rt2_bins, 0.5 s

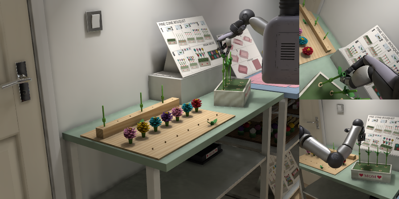R 358 -459 1002, 4 6 -100, 100 -6 4, 3, tips 13 25 105, 14 43 105, 6 37 56, -8 34 50. Base. Camera -15 1337 1311, 37 -89 -27, -93 -38 -5

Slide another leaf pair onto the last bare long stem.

0 128 128 123 128 128 128 255 128 128 128 128 128 128 128 128 128 128 128 128 128 128 128
